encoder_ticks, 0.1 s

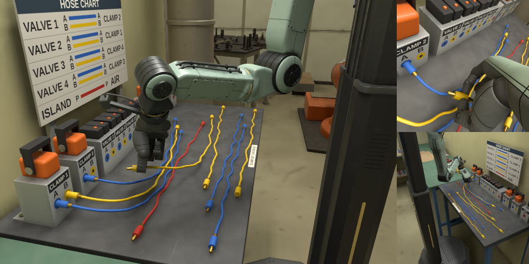R joints -45 3 98 -24 -105 116, 431 234 69, 5 27 -96, 28 -93 -25, 0, tips 23 46 127, 26 73 130, 8 54 75, -14 52 67. Torso joints 830. Base. Camera 154 866 462, 19 -90 -39, -98 -21 0
1541,2081,3162,1776,853,3363,0,23,46,127,26,73,130,8,54,75,-14,52,67,830,0,0,2048

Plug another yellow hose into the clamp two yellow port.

1604,2124,3111,1846,848,3454,0,26,66,115,28,52,118,8,54,76,-14,52,67,830,0,0,2048
